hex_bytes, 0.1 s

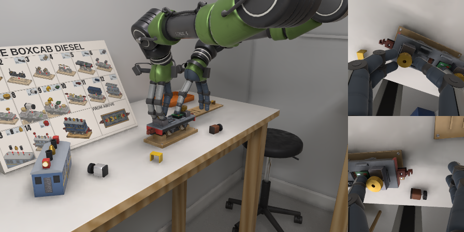R 62 283 944, -9 99 -10, 62 14 77, 126, tips 0 -75 146, 12 74 146, -12 74 146. L -31 263 826, -2 100 -4, 37 5 93, 25, tips 0 21 145, 12 -21 146, -12 -20 146. Base. Camera 351, 1 31 95, 100 -2 0

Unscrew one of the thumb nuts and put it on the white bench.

8008008008008008001228008008008008008008008008007EB7F98057F1830ADBC8380080E800800800800800800800800800800
